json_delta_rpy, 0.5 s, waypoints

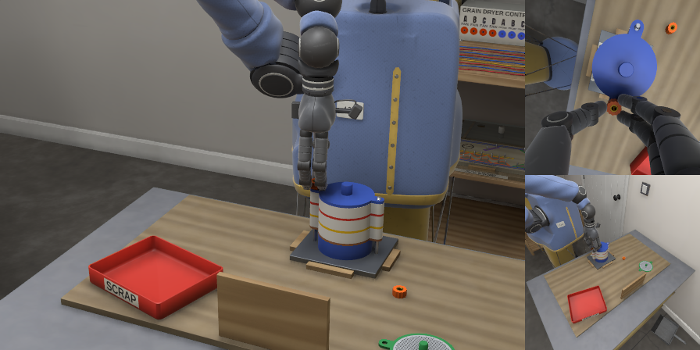R 542 -84 171, 1 0 -100, 100 -4 1, 16, tips 0 -21 177, 15 18 178, -15 19 178. Base. Camera 2094 103 874, -90 -17 -41, -18 98 -1

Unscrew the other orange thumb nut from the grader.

{"arm": {"position": {"x": 0.3, "y": 1.5, "z": 2.3}, "rotation": {"roll": 0.1, "pitch": 0.2, "yaw": -27.2}, "grip": 0.21, "thumb": {"thumb_x": 0.0, "thumb_y": -7.8, "thumb_z": 0.0}, "index": {"index_x": 0.0, "index_y": 8.9, "index_z": -0.2}, "middle": {"middle_x": 0.0, "middle_y": 7.2, "middle_z": -0.1}}, "base": {"forward": 0.3, "left": 0.2, "turn_left": 0.0}}
